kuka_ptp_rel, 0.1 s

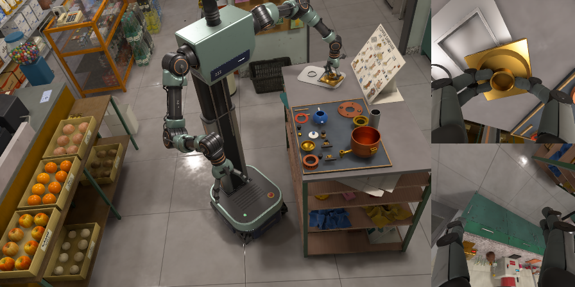R joints 14 28 109 29 -104 -81, 521 -348 1143, 29 0 -96, 0 100 0, 126, tips 0 -75 146, 12 74 147, -12 74 147. L joints -49 71 63 104 -41 123, 139 699 928, -2 -1 -100, 97 -26 -1, 32, tips 0 25 129, 12 -23 130, -12 -24 130. Torso joints 945. Base. Camera 1287 -719 2268, -64 30 -70, 58 79 -19

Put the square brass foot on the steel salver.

R: PTP_REL {A1 -0.05, A2 -0.01, A3 0.15, A4 -0.02, A5 -0.07, A6 0.06}
L: PTP_REL {A1 0.42, A2 -0.45, A3 -1.04, A4 0.48, A5 -0.40, A6 -0.59}
L: GRIP(17.1)
